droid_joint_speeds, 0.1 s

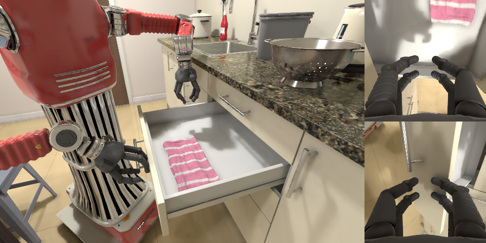R joints 32 51 -63 127 28 -50 23, 426 -91 697, 45 51 -73, 48 55 68, 25, tips 18 -21 146, 18 20 146, -18 20 147, -18 -21 147. L joints 82 72 -92 134 -107 83 -68, 368 305 781, 3 4 -100, -66 -75 -5, 26, tips 18 21 146, 18 -21 147, -18 -21 147, -18 21 147. Torso joints 342. Camera 778 -373 1122, -47 72 -51, 85 53 -4

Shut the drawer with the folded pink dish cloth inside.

[0.12, -0.44, -0.01, -0.34, -0.10, 0.00, -0.06, 0.79, 0.000, 0.000, 0.000, 0.000, 0.000, 0.000, 0.000, 0.000, 0.000, 0.000, 0.000, 0.000, 0.00, 0.00, 0.00, 0.00, 0.00, 0.00, 0.00, 0.79, 0.000, 0.000, 0.000, 0.000, 0.000, 0.000, 0.000, 0.000, 0.000, 0.000, 0.000, 0.000, 0.000]
